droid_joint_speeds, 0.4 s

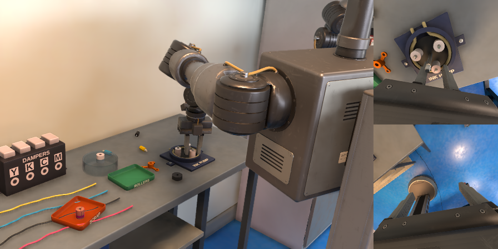R joints -34 142 25 126 -48 21 162, 426 -352 249, 0 0 -100, 0 -100 0, 110. L joints 89 -8 -118 54 -66 15 138, 598 20 40, 0 0 -100, -30 -96 0, 32. Torso joints 789. Base. Camera -562 768 700, 79 -49 -38, -50 -86 8

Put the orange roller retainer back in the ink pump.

[0.00, 0.00, 0.00, 0.00, 0.00, 0.00, 0.00, 0.00, 0.12, 0.04, 0.09, 0.12, -0.10, 0.02, 0.04, 0.70, 0.000, 0.000, 0.000, 0.000]
